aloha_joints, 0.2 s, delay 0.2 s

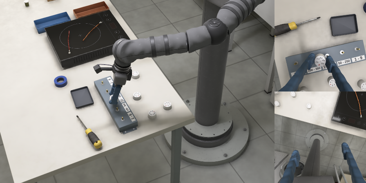R joints 115 34 -79 125 -100 120 -133, 327 -94 345, 0 0 -100, 11 -99 0, 124. L joints 83 14 -88 51 -119 84 -27, 731 80 83, 19 -17 -97, -64 -77 1, 33. Camera 1427 1086 1327, -45 -55 -71, -75 66 -4
[1.444, 0.239, -1.535, 0.884, -2.068, 1.468, -0.473, 0.26, 2.001, 0.602, -1.381, 2.184, -1.744, 2.103, -2.321, 1.00]

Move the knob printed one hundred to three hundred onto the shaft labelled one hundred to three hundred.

[1.434, 0.222, -1.534, 0.700, -1.934, 1.489, -1.032, 0.00, 2.002, 0.602, -1.381, 2.184, -1.744, 2.103, -2.321, 1.00]
